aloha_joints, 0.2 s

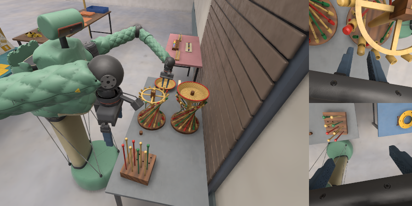R joints 19 117 2 116 123 -97 25, 496 -550 1446, 0 0 -100, 0 -100 0, 110. L joints 99 60 -109 114 -76 70 130, 677 272 1060, -10 -26 -96, -98 17 6, 29. Torso joints 781. Base. Camera 631 -890 1868, -2 75 -66, 100 8 5
[1.734, 1.052, -1.903, 1.990, -1.321, 1.222, 2.263, 0.26, 0.334, 2.034, 0.037, 2.032, 2.143, -1.700, 0.430, 1.00, 0.781, 0.000, 0.000, 0.000]

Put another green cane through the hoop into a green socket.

[1.753, 1.029, -1.887, 2.015, -1.329, 1.244, 2.268, 0.26, 0.333, 2.034, 0.037, 2.032, 2.143, -1.700, 0.429, 1.00, 0.781, 0.000, 0.000, 0.000]
